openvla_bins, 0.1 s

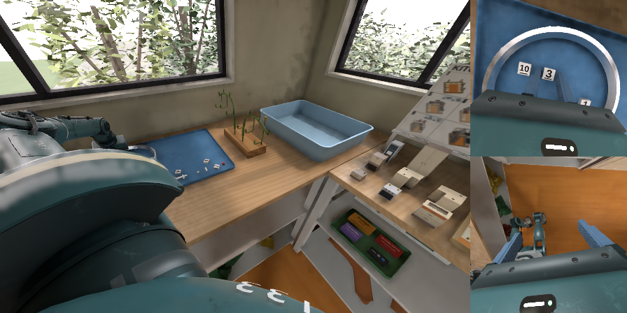R 447 118 -10, 0 79 62, 71 44 -56, 110. L -533 8 752, -16 55 82, 88 -30 38, 30. Base. Head 45 38. Camera 491, 0 -79 -62

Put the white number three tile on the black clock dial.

128 128 128 128 128 128 255 128 128 128 128 128 128 70 128 128 128 128 128
